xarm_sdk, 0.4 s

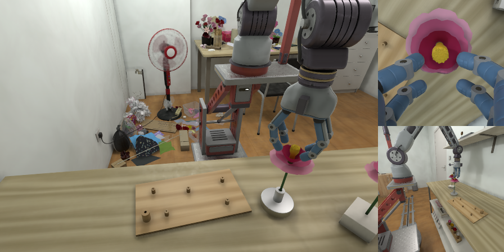R 716 -84 1028, 2 0 -100, 74 67 2, 36, tips 19 -26 146, 18 26 147, -18 27 146, -18 -26 147. Base. Camera 1062 -362 1327, -84 9 -54, 12 99 -1
arm.set_servo_cartesian([716.5, -83.9, 1028.4, 179.0, 0.8, 131.9])
arm.set_gripper_position(244)
arm.move_thumb(18.6, -26.3, 146.5)
arm.move_index(18.4, 26.0, 146.6)
arm.move_middle(-18.4, 26.7, 146.3)
arm.move_ring(-18.4, -26.4, 146.6)
base.move(0.0, 0.0, 0.0)

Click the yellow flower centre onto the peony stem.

arm.set_servo_cartesian([695.8, -80.4, 1088.9, 179.0, 0.8, 131.9])
arm.set_gripper_position(401)
arm.move_thumb(18.6, -37.8, 146.5)
arm.move_index(18.4, 38.1, 146.7)
arm.move_middle(-18.4, 38.2, 146.3)
arm.move_ring(-18.4, -38.3, 146.7)
base.move(0.1, 0.2, 0.0)
